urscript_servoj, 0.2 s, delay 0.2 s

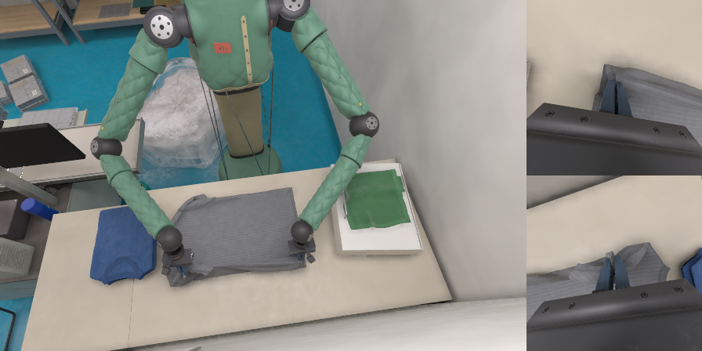R joints 38 45 -48 90 39 -69 41, 876 -378 149, 44 -4 -90, -10 -99 0, 5. L joints 58 28 -81 76 50 -65 50, 904 117 74, 30 -1 -95, -6 -100 0, 2. Torso joints 924. Base. Camera 1103 -58 1313, -45 7 -89, 20 98 -3
servoj([0.6559, 0.7871, -0.8422, 1.5751, 0.6825, -1.1973, 0.7174]) # right
rq_move(243) # right
servoj([1.0040, 0.4877, -1.4197, 1.3266, 0.8643, -1.1274, 0.8786]) # left
rq_move(250) # left
set_torso([0.924])
set_base([0.000, 0.000, 0.0000])

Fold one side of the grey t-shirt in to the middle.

servoj([0.6728, 0.7714, -0.8495, 1.5544, 0.6847, -1.1971, 0.6878]) # right
rq_move(245) # right
servoj([1.0043, 0.4899, -1.4146, 1.3189, 0.8654, -1.1297, 0.8842]) # left
rq_move(255) # left
set_base([-0.005, 0.006, -0.0120])
